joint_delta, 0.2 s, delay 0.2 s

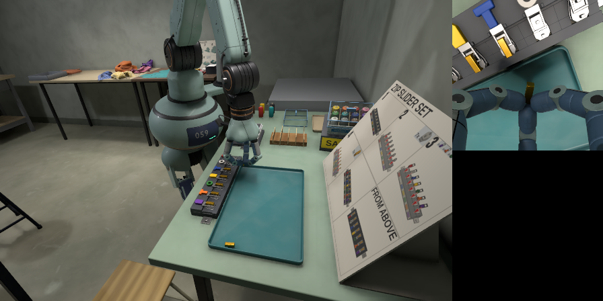R joints 6 29 122 1 21 -81, 394 -44 55, 1 0 -100, 29 96 0, 4, tips 0 -11 133, 9 7 133, -5 3 131. Torso joints 288. Base. Camera 878 -403 433, -75 46 -48, 56 82 -8

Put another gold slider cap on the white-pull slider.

R508480603520423231496t500502499i498496498m500500500 B500500500
